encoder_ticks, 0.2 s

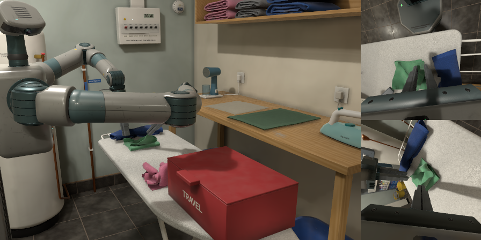R joints 87 29 -90 93 -52 69 20, 540 15 958, -40 57 -72, 41 -58 -70, 1. L joints 111 44 -116 132 -88 57 -94, 465 139 929, 5 -25 -97, -2 97 -25, 22. Torso joints 664. Base. Camera 38 -1261 1369, 44 86 -25, 89 -46 -2
3036,2379,1023,3102,1455,2837,2275,1,3313,2553,726,3553,1048,2700,977,22,664,0,0,2048

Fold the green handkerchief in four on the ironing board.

3075,2348,1008,3115,1428,2831,2326,0,3361,2614,742,3557,1126,2724,970,25,664,0,0,2048
